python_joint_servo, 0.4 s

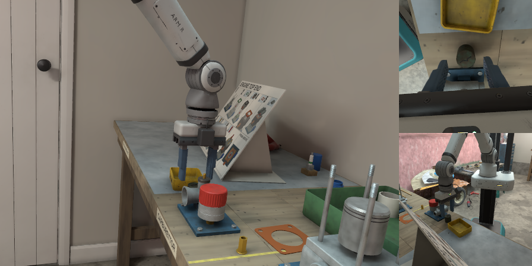R joints 12 46 90 0 44 100, 644 -127 62, 0 0 -100, 93 -38 0, 56. Torso joints 484. Camera 123 -641 307, 70 69 -20, 71 -69 10
arm.servo_j([0.213, 0.803, 1.570, -0.007, 0.772, 1.750])
arm.gripper.move(0.056)
torso.move(0.484)

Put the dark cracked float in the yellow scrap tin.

arm.servo_j([0.213, 0.836, 1.571, -0.007, 0.738, 1.750])
